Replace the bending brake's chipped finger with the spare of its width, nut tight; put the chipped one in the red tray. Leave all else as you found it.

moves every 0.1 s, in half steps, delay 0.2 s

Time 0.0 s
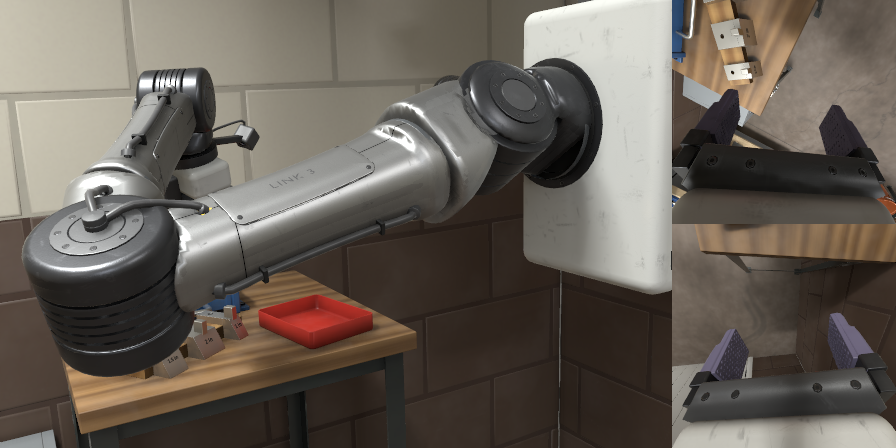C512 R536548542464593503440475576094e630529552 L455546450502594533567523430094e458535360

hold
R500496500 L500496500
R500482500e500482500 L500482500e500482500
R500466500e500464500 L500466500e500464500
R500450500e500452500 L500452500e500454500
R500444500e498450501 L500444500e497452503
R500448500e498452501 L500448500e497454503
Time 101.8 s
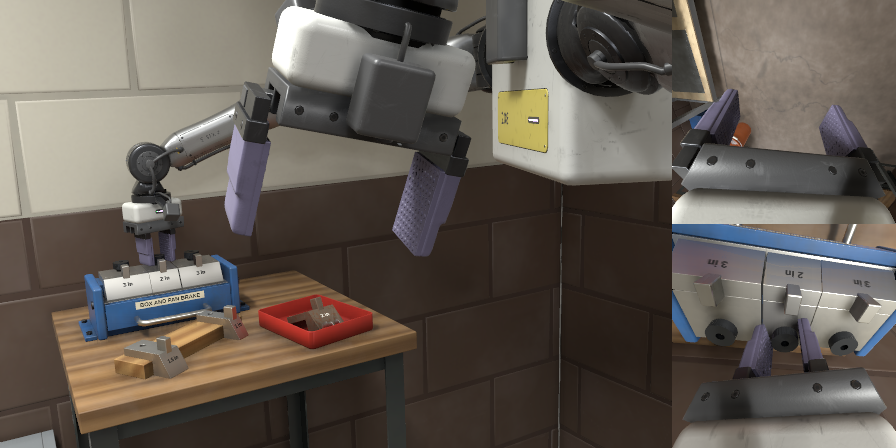C512 R413573540500600501437500423032e488500560 L496524339471594516592523531094e579513303

R500500500500416500500
R500500500500444500500
R500500500500472500500
hold
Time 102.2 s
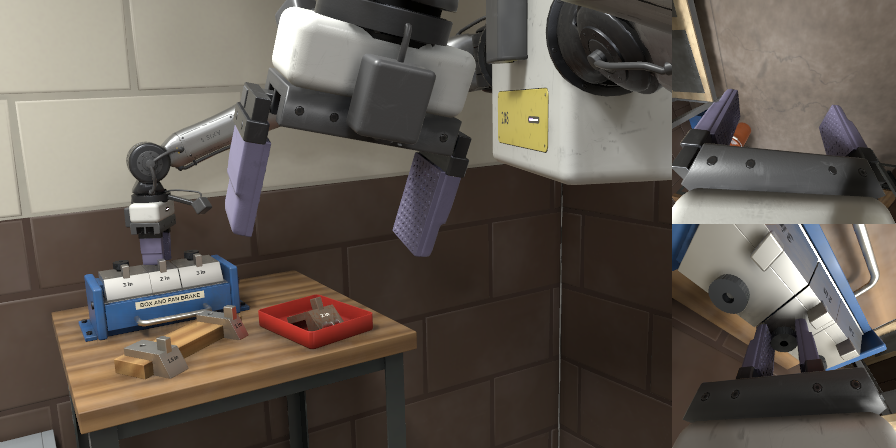C512 R413573540499600500498500400027e488501560 L497524339471594516592523531094e579513303

hold
hold
hold
R500500500500544500500
R500500500500588500500
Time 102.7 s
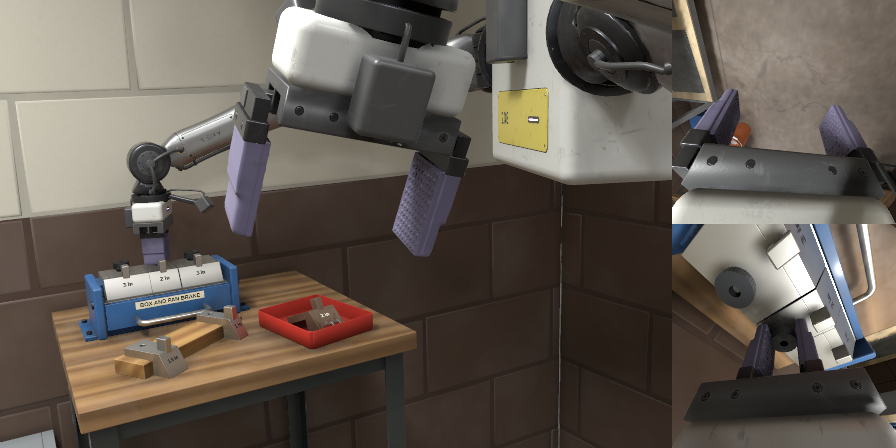C512 R413573540499600500506500400027e488501560 L496524339471594516592523531094e579513303

R500500500500610500500
R500500500500610500500e499492498
R500500500500610500500
R500500500500610500500
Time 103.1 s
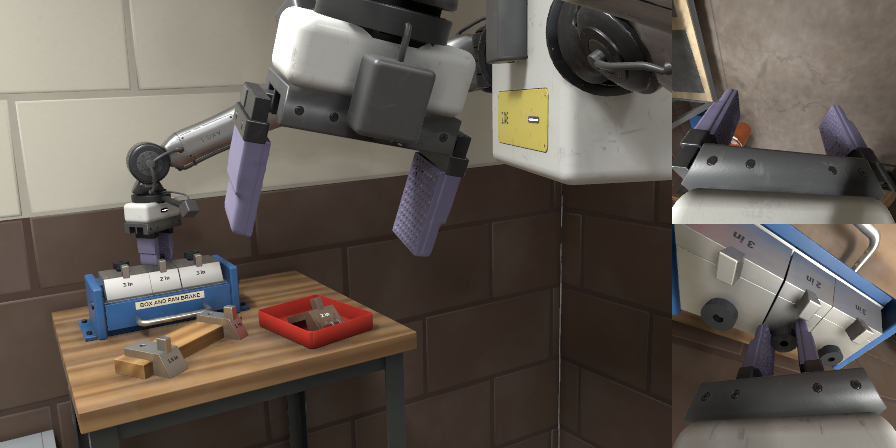C512 R413573540499600500449500414027e488501560 L496524339471594516592523531094e579513303

R502500501500612500500
R502500501500612500500
R502500501500610500500
R502500501500610500500e497492497
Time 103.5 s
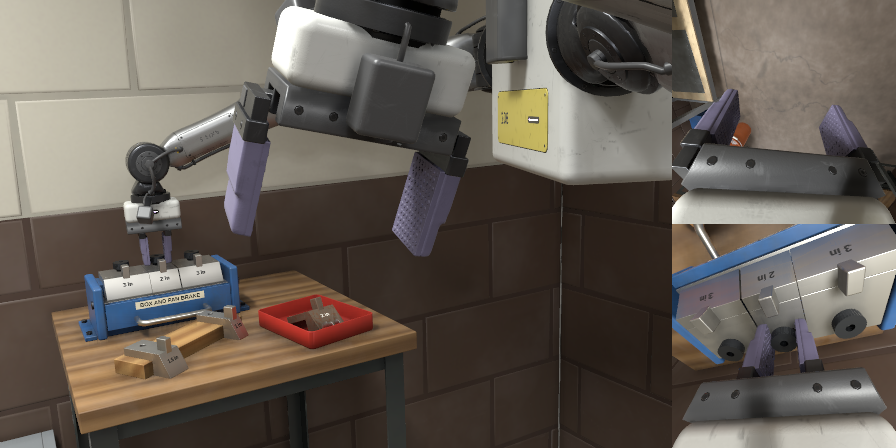C512 R413573539500600501403500475027e488500559 L496524339471594516592523531094e579513303

R502500501500612500500
R502500501500612500500
R502500501500610500500
R502500501500610500500
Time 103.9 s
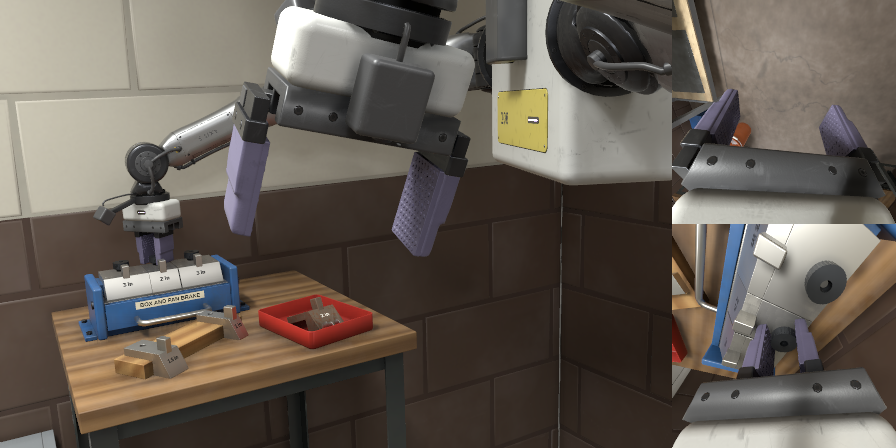C512 R413573539500600501414500551027e487499559 L496524339471594516592523531094e579513303

R502502501500610500500
R502502501500612500500e499490498
R502502501500610500500
R502502501500610500500
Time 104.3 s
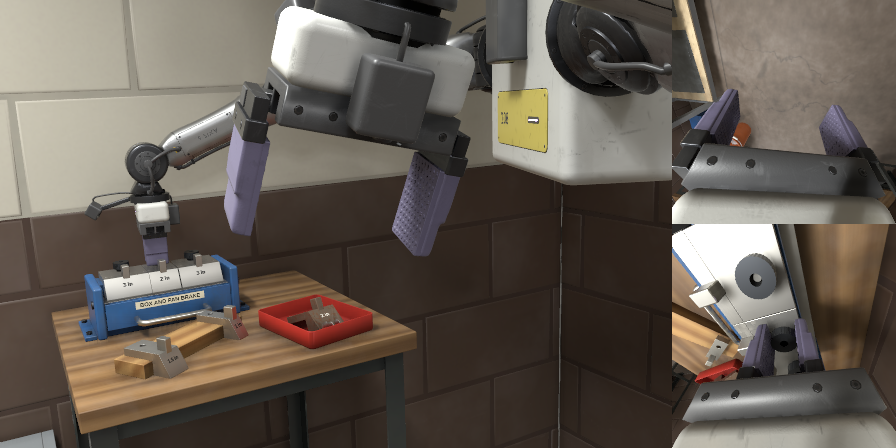C512 R413573540500600500475500597027e487498558 L496524339471594516592523531094e579513303

R502502499500610500500
R502502499500612500500
R502502499500612500500
R502502499500610500500
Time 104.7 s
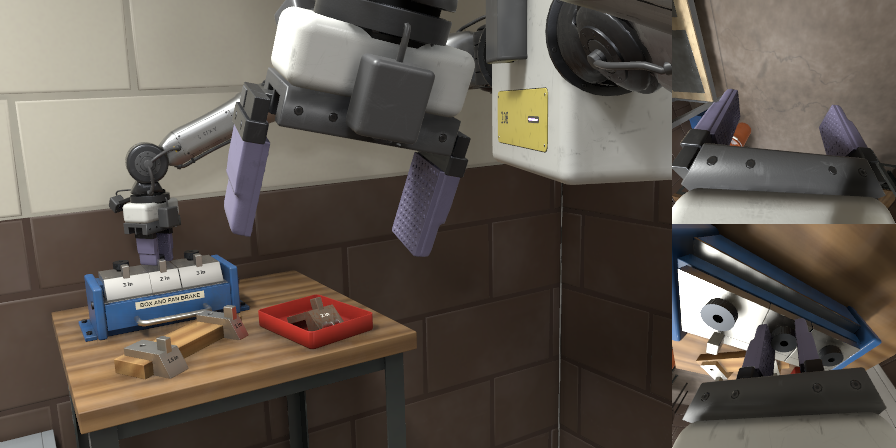C512 R413573540500600500551500586027e487497558 L496524339471594516592523531094e579513303

R502502499500610500500e501488498
R502502499500610500500
R502502499500610500500
R502502499500612500500
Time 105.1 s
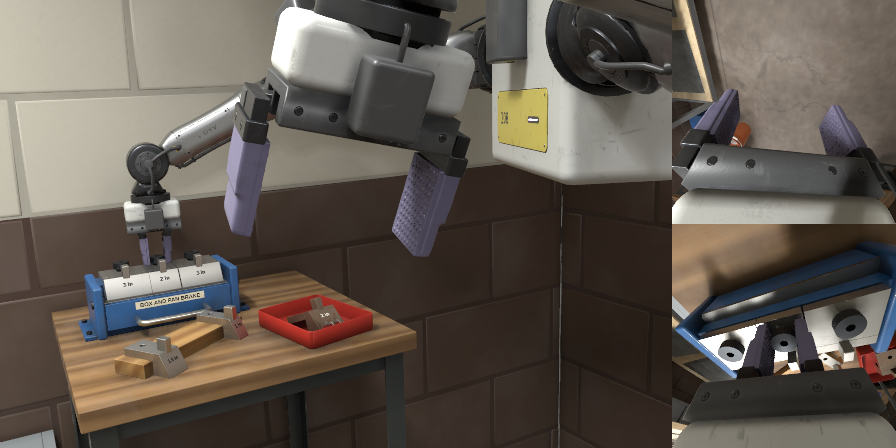C512 R413573540500600500597500525027e486496558 L496524339471594516592523531094e579513303

R502502499500612500500
R501502498500606500510
R501502498500582500506
R501502498500548500500
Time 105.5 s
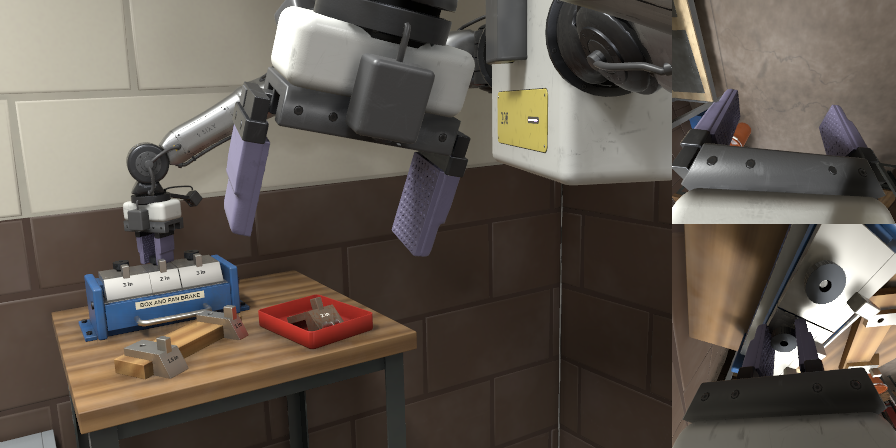C512 R413574540500600500586500449027e486494557 L496524339471594516592523531094e579513303

R501500498500486500500
R500500500499428502500
R499498502499396502500e501502504
R499500502500390500500
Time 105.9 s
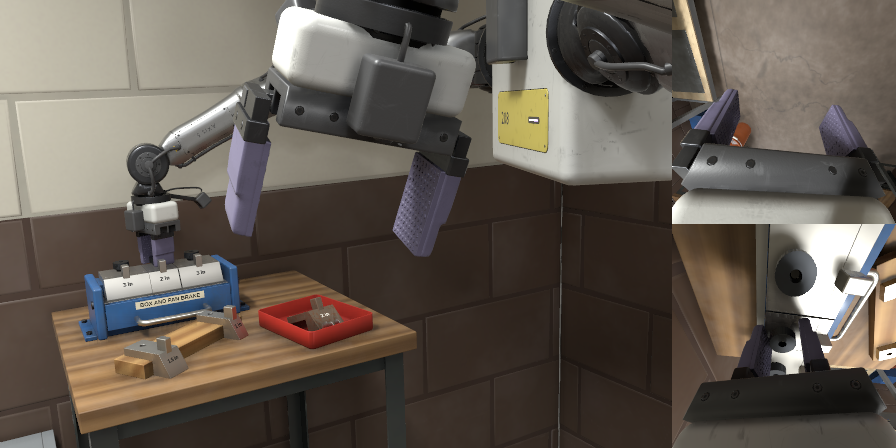C512 R413574539500600500577500436033e486494557 L497524339471594516592523531094e579513303

R498500499500390500500
R500502500500390500500
R502500501500390500500
R500498500500390500500
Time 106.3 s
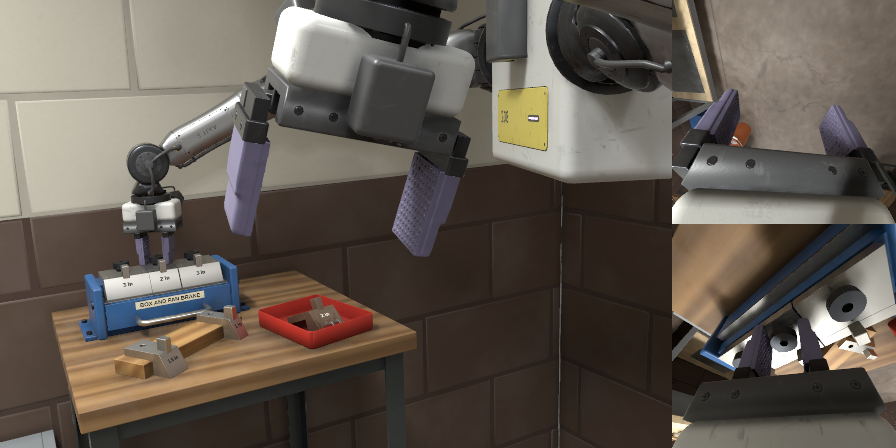C512 R413574540500600499600500509033e486495557 L496524339471594516592523531094e579512303

R500500500500390500500
R500502500500390500500
R500500500500390500500
R500500500500390500500
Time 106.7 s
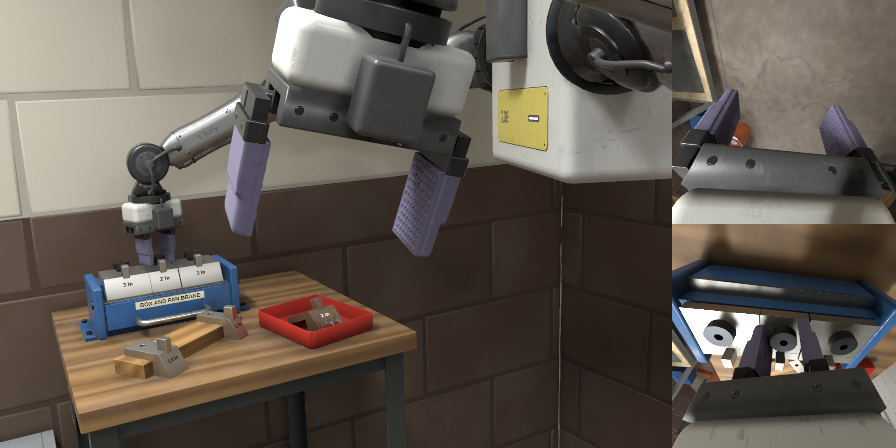C512 R413574540500600500565500576033e487497558 L496524339471594516592523531094e579512303

R500500500500390500500e502500501
R502500501500392500500
R500500500500390500500
R500500500500390500500
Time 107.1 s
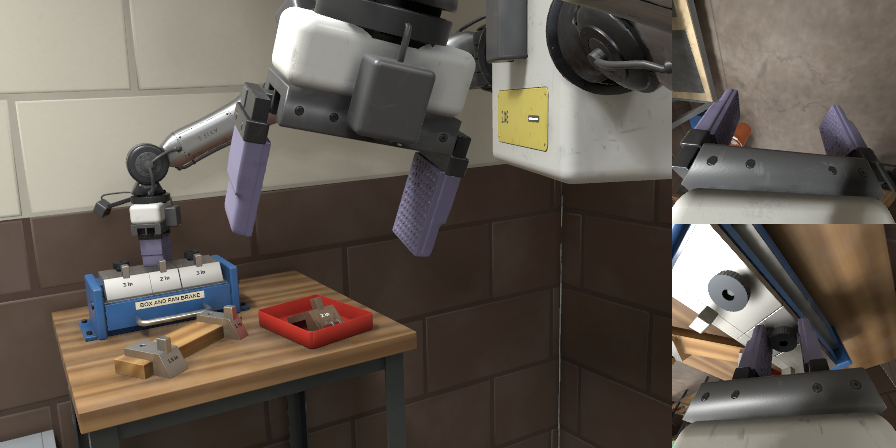C512 R413574540501600500492500600033e487498558 L497524339471594516592523531094e579513303

R500500500500390500500
R500500500500390500500
R499500502500390500500
R500500500500390500500
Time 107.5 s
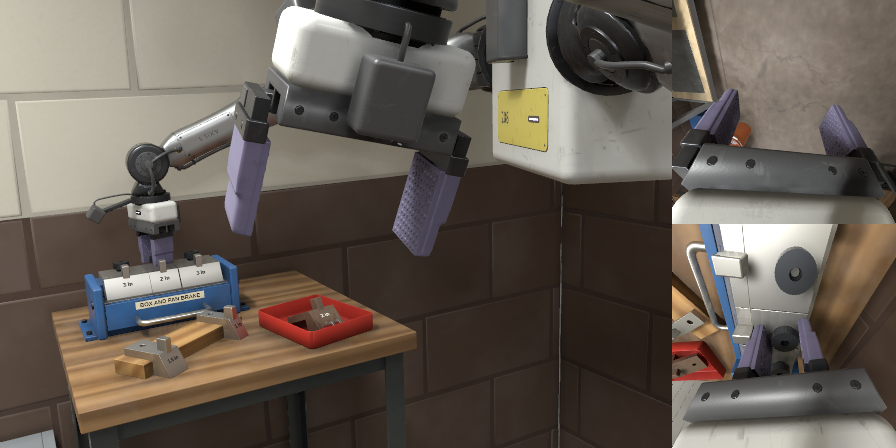C512 R413574540501600500424500565033e487499559 L496524339471594516592523531094e579513303

R500500500500392500500e498498499
R500500500500392500500
R498498499500390500500
R500500500500390500500
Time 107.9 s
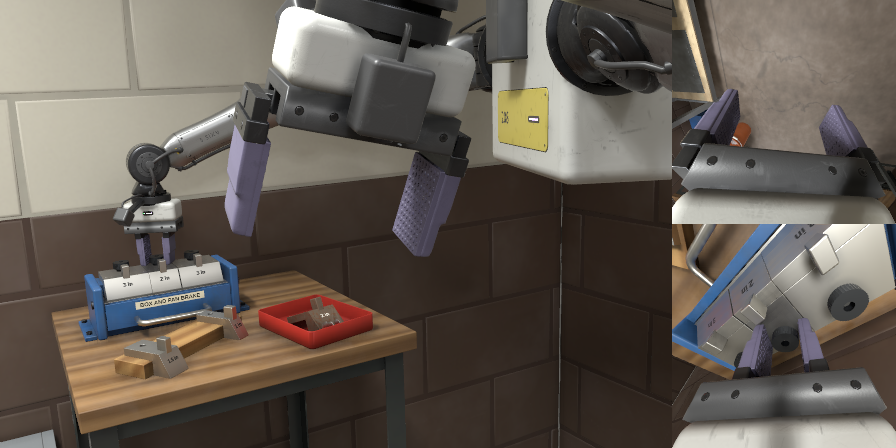C512 R413574540500600501400500494033e488500559 L497524339471594516592523531094e579513303

R500502500500390500500
R500500500500390500500
R500500500500390500500
R500500500500394500467
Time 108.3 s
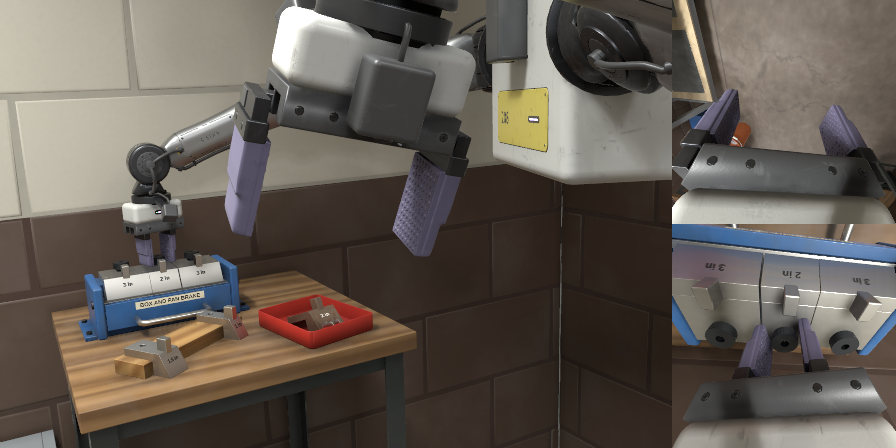C512 R413574540499600501434500425033e488500560 L497524339471594516592523531094e579513303

R500500500500416500500
R500500500500444500500
R500500500500472500500
hold
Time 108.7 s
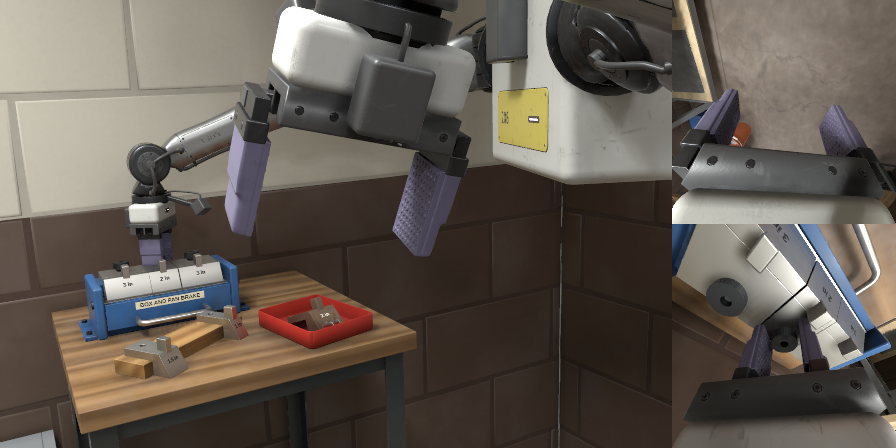C512 R413574540499600500494500400033e488501560 L496524339471594516592523531094e579513303

hold
hold
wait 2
R500500500500546500500e495492496
R500500500500592500500
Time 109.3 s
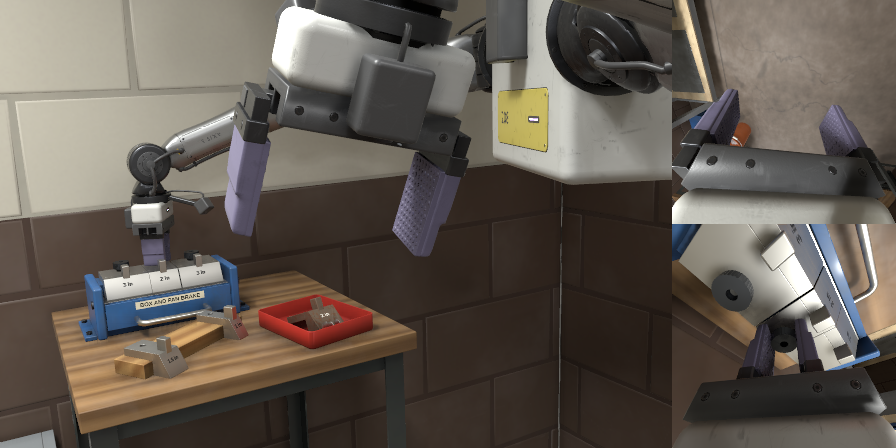C512 R413574540499600500502500400027e488501560 L496524339471594516592523531094e579513303

R500500500500616500500
R500500500500616500500
R500500500500616500500
R500500500500618500500
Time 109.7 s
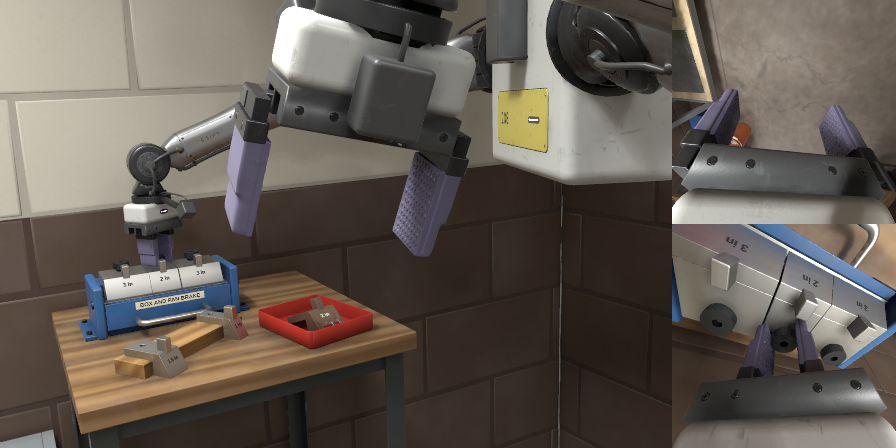C512 R413574539499600500443500418027e488500560 L496524339471594516592523531094e579513303

R502500501500618500500
R501500502500618500500e497492497
R501500502500616500500
R502500501500616500500
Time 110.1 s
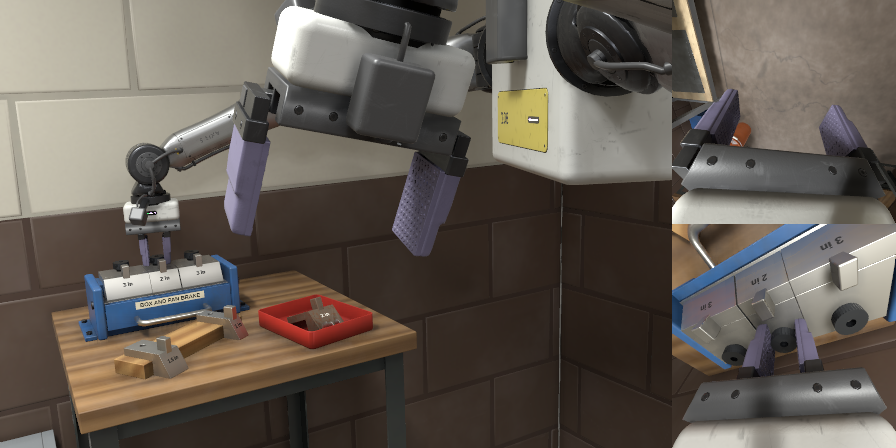C512 R413574539500600501401500486027e488500559 L496524339471594516592523531094e579513303

R502500501500618500500
R502500501500618500500
R502500501500618500500
R504498501500616500500
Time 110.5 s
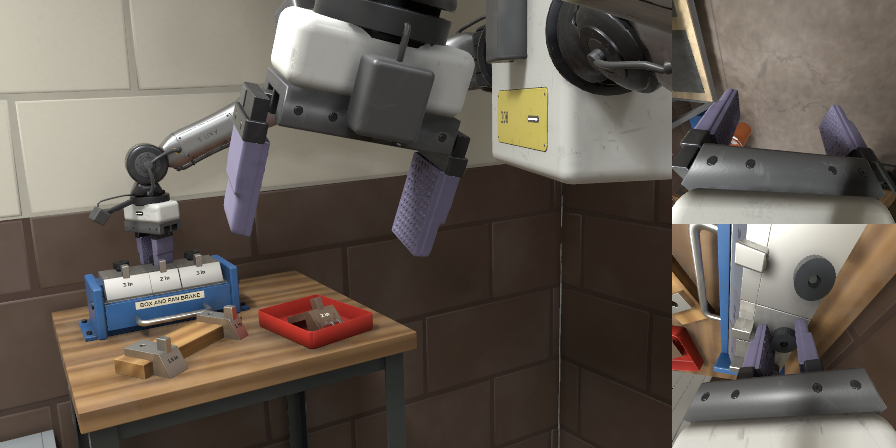C512 R413574539500600501423500564027e487499558 L496524339471594516592523531094e579513303

R504498501500616500500e501490502
R504498501500616500500
R504498501500618500500
R504498499500618500500
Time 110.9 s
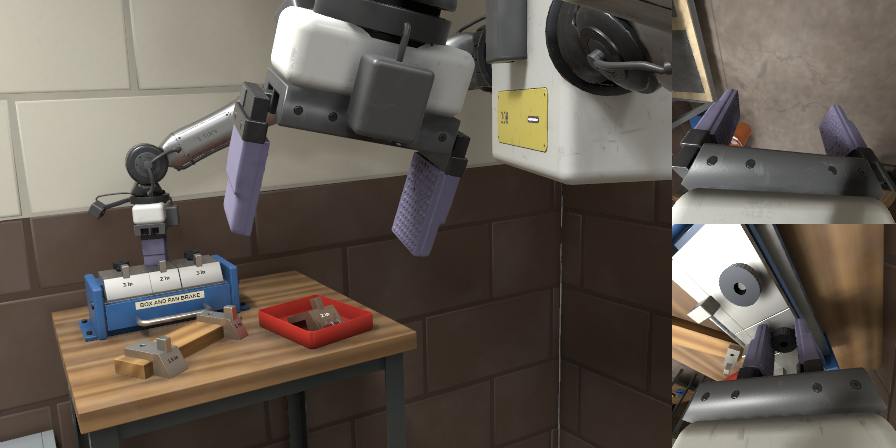C512 R413574540500600500495500600027e487498558 L496524339471594516592523531094e579513303

R502498499500618500500e499484498
R502498499500616500500
R502498499498616499500
R502498499498618499500
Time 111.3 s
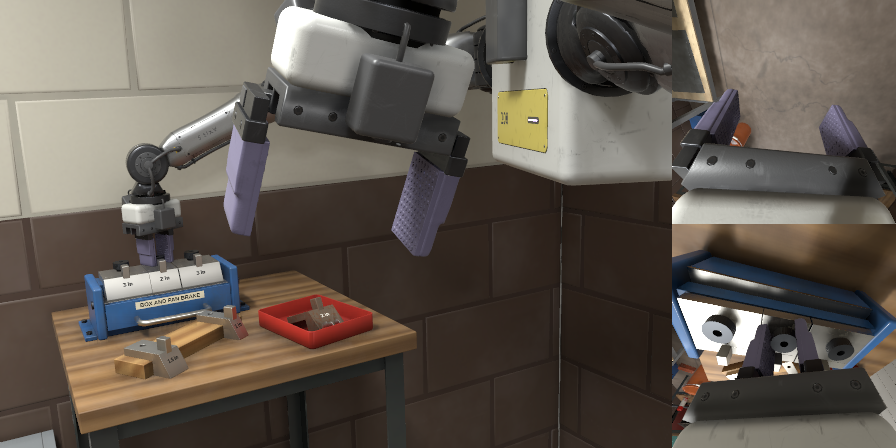C512 R413574540500600500571500570027e487497558 L496524339471594516592523531094e579513303

R502498499500618500500
R502498499500616500500
R502498499500616500500
R502498501498614499500
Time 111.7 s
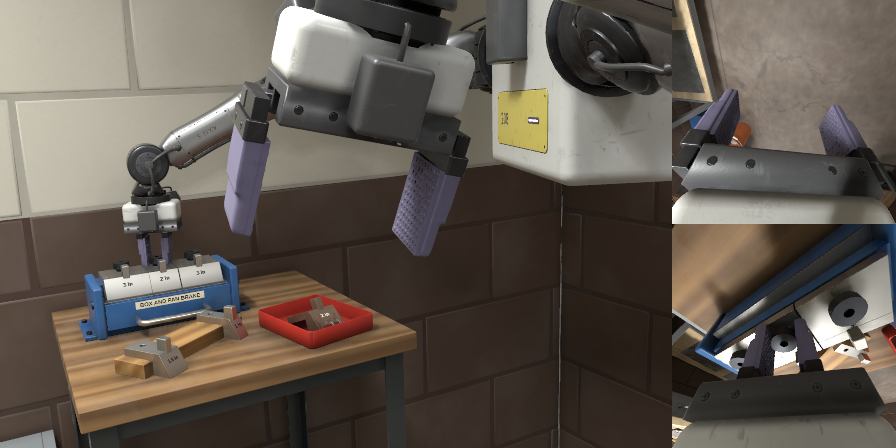C512 R413574540500600500600500495027e486495557 L496524339471594516592523531094e579513303

R502498501498598499500
R502498501500574500500
R501498498500544500500
R499500498500526500500
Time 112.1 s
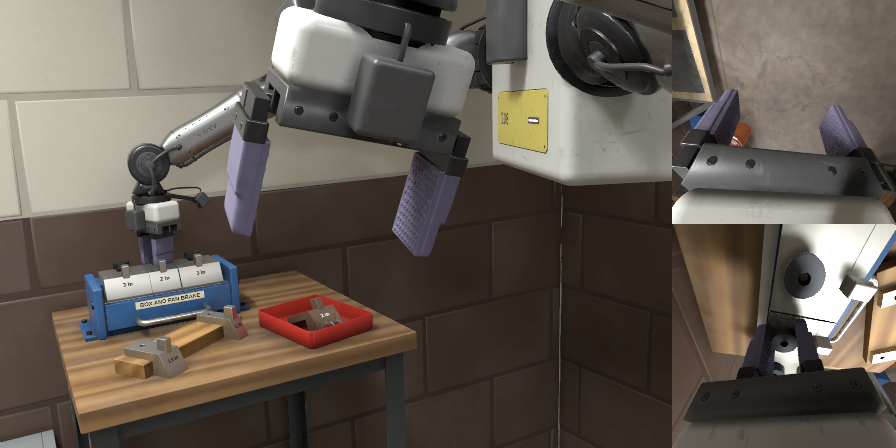C512 R413574540500600500572500431027e486494557 L496524339471594516592523531094e579513303

hold
R501500498500508500500
hold
hold
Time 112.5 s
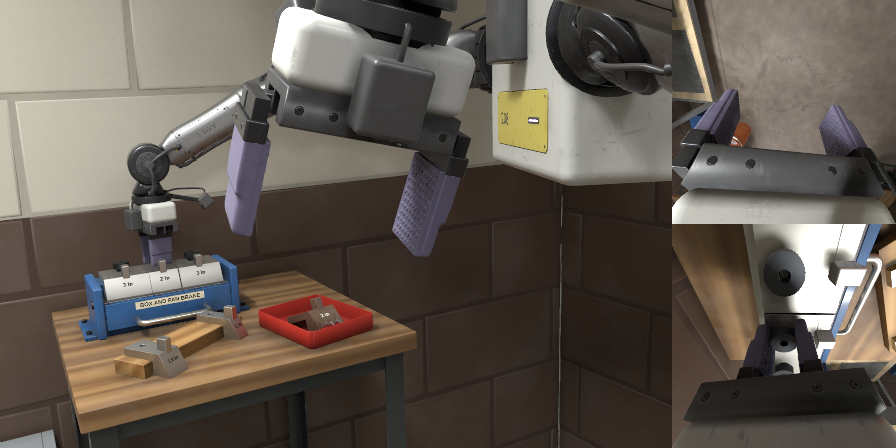C512 R413574540500600500561500421027e486494557 L496524339471594516592523531094e579513303

R500500500500504500510
hold
hold
hold
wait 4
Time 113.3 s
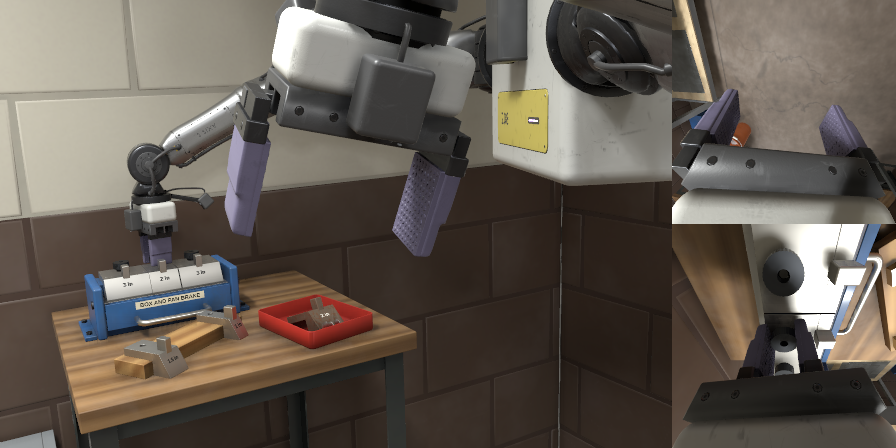C512 R413574540500600500560500420029e486494557 L496524339471594516592523531094e579513303

R500498500500500500500
R500488500500496500500e500486500
R500474500500492500534
R498452499501486502500
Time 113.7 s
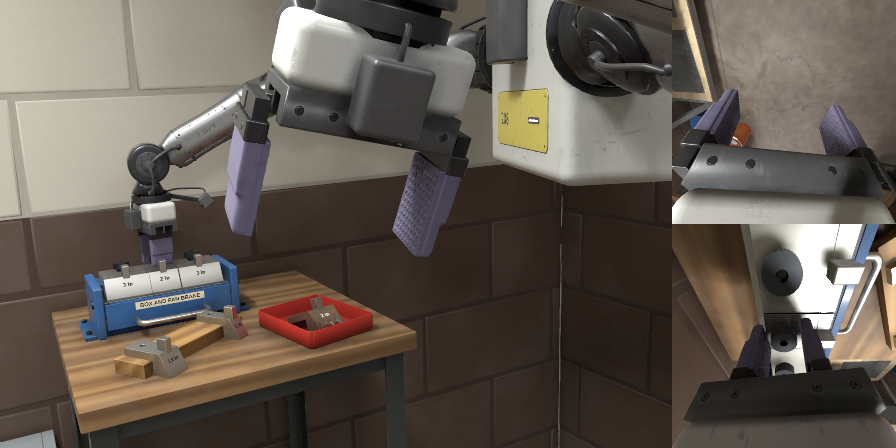C512 R413574540500600500560500420037e486494557 L496524339471594516592523531094e579513303

R501434498502480507500
R500410494504476516500
R495406503506478524500
R493402502507478529500
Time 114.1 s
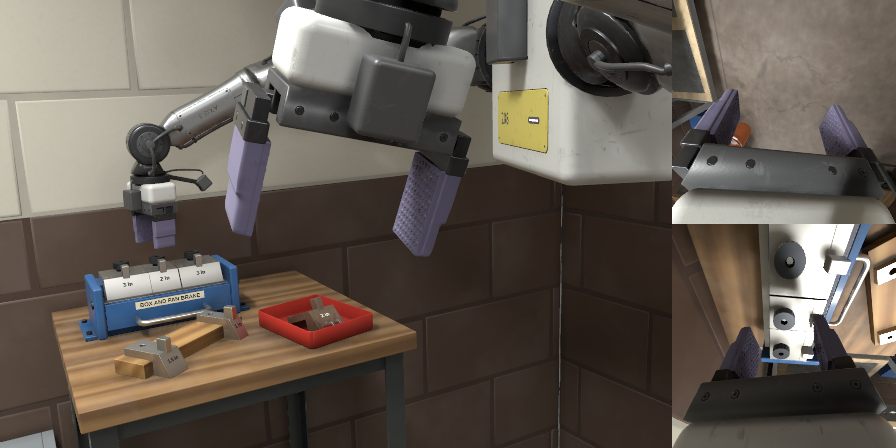C512 R413563539496600501568504427068e487487559 L497524339471594516592523531094e579513303

R496406501509480527500
R496426499508484523500
R496448501504490516500
R498476501502494509500
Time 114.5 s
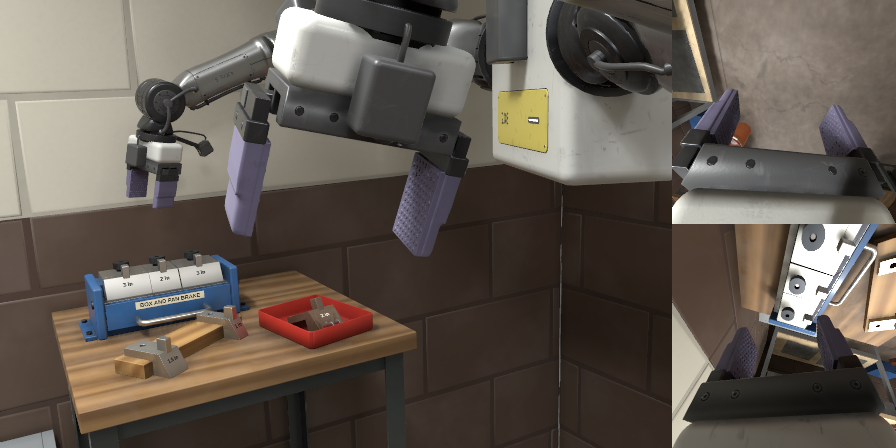C512 R412543540476597505576522439071e494474567 L496524339471594516592523531094e579513303

hold
R500500500500500500500
hold
hold
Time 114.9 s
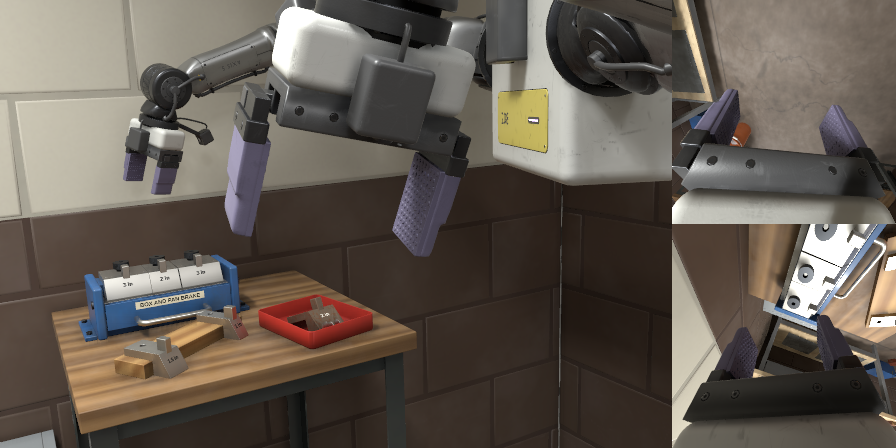C512 R412538540470595505577527442071e497471569 L496524339471594516592523531094e579513303

hold
hold
hold
hold
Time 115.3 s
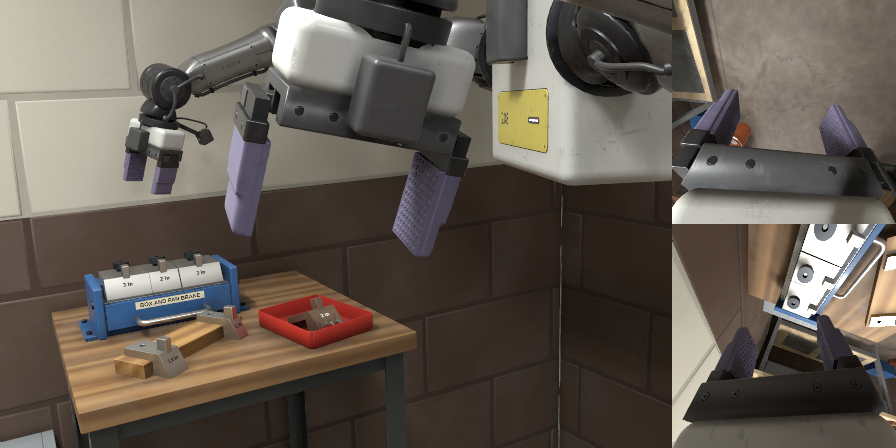C512 R412538540470595505577527442071e497471569 L496524339471594516592523531094e579513303

hold
hold
hold
hold
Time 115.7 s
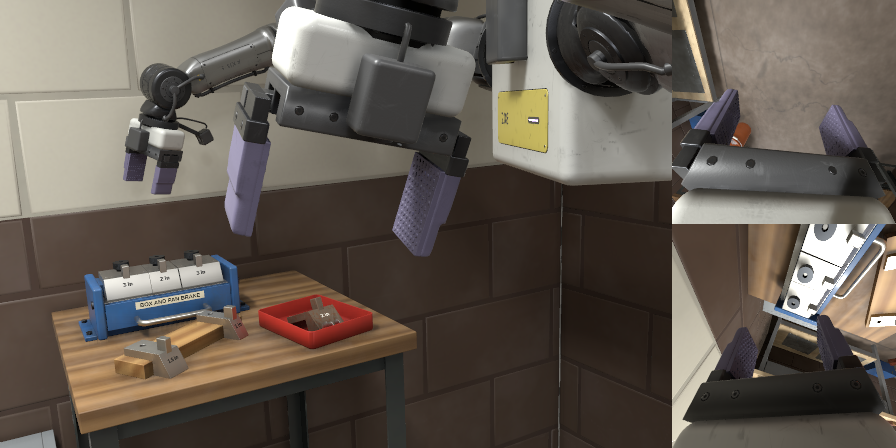C512 R412538540471595505577527442071e497471569 L496524339471594516592523531094e579513303

done
